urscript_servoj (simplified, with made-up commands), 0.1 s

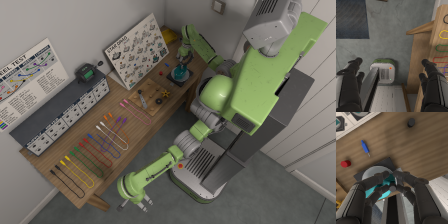R joints 10 -12 52 66 131 133 -124, 481 -266 88, 0 0 -100, -42 -91 0, 6, tips 18 -13 145, 18 10 145, -18 16 147, -18 -14 147. L joints 80 -25 79 62 113 156 -146, 151 567 190, 1 -1 -100, 100 0 1, 126, tips 18 74 147, 18 -74 147, -18 -74 147, -18 74 147. Torso joints 798. Base. Camera -26 639 1309, 26 -39 -88, -79 -62 4
right: servoj([0.1705, -0.2065, 0.8994, 1.1490, 2.2825, 2.3240, -2.1649])
right: rq_move(242)
right: set_thumb([0.018, -0.013, 0.145])
right: set_index([0.018, 0.010, 0.145])
right: set_middle([-0.018, 0.016, 0.147])
right: set_ring([-0.018, -0.014, 0.147])
left: servoj([1.3904, -0.4431, 1.3871, 1.0744, 1.9802, 2.7262, -2.5561])
left: rq_move(0)
left: set_thumb([0.018, 0.074, 0.147])
left: set_index([0.018, -0.074, 0.147])
left: set_middle([-0.018, -0.074, 0.147])
left: set_ring([-0.018, 0.074, 0.147])
set_torso([0.798])
set_base([0.000, 0.000, 0.0000])

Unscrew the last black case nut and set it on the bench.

right: servoj([0.1697, -0.2136, 0.9216, 1.1481, 2.2656, 2.3486, -2.1808])
right: rq_move(255)
right: set_thumb([0.018, -0.002, 0.140])
right: set_index([0.018, -0.005, 0.138])
right: set_middle([-0.018, -0.006, 0.137])
right: set_ring([-0.018, 0.008, 0.137])
left: servoj([1.3913, -0.4430, 1.3870, 1.0744, 1.9806, 2.7261, -2.5568])
set_base([0.000, 0.000, 0.0001])
